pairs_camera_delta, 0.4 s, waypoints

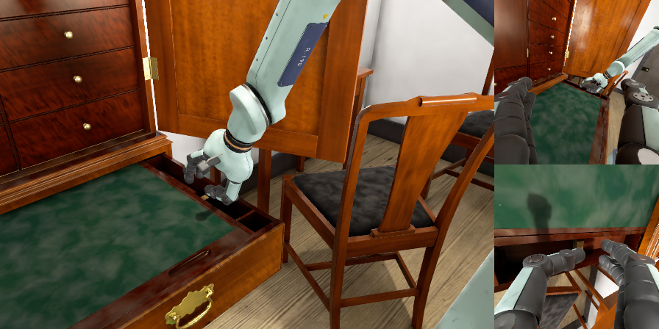R -81 60 908, -36 59 73, -61 -73 29, 29, tips 0 3 167, 15 54 182, -15 55 181. L -391 21 471, 40 -39 83, 89 -7 -46, 152, tips 0 92 177, 15 -91 178, -15 -91 178. Camera 1305, 1 -87 -49

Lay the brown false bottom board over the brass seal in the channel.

R: position x=+45 y=-58 z=-31 rotation rx=+2.3 ry=-0.5 rz=+1.9 grip=+2 thumb thumb_x=+0 thumb_y=+0 thumb_z=+0 index index_x=+0 index_y=+2 index_z=-2 middle middle_x=+0 middle_y=+3 middle_z=-2 | L: position x=+0 y=+0 z=+0
